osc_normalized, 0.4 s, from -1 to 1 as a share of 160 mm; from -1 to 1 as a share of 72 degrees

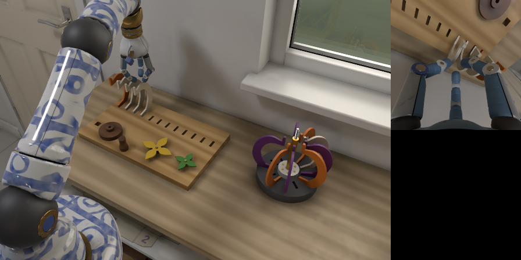R 634 213 167, 2 0 -100, 1 100 0, 21, tips 0 -18 147, 16 10 146, -16 9 147. Base. Camera -85 -449 816, 62 39 -68, 52 -85 -2

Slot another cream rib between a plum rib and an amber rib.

[0.004, -0.011, -0.121, 0.000, 0.000, 0.008, 0.92, 0.000, 0.035, 0.000, -0.023, -0.019, 0.001, 0.017, -0.015, 0.001, 0.000, 0.000, 0.000]
